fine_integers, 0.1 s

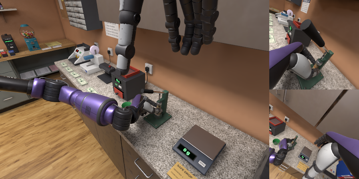R 660 -325 578, 0 0 -100, 100 0 0, 168, tips 26 -19 216, 37 182 218, 7 183 219, -22 184 213, -49 181 180. L 945 -114 95, 79 -31 -53, -34 -94 3, 8, tips 25 -55 217, 28 -100 219, 12 -79 109, -18 -75 98, -39 -73 89. Camera 407 -549 697, 52 65 -56, 76 -64 -3
65951,-32525,57830,22206,22194,-1,16800,2615,-1852,21618,3688,18236,21831,693,18312,21929,-2194,18382,21281,-4910,18074,18003,94452,-11377,9516,25500,-4206,14094,802,2524,-5544,21723,2800,-10038,21908,1150,-7892,10948,-1796,-7467,9839,-3852,-7275,8893

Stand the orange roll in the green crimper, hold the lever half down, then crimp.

65913,-32520,57852,22205,22193,11,16800,2613,-1850,21619,3689,18233,21832,692,18309,21930,-2195,18378,21282,-4910,18071,18004,94284,-11317,9080,25494,-4204,14098,0,2796,-7022,21373,3032,-8542,21389,1139,-7884,10920,-1841,-7522,9813,-3764,-7268,8880
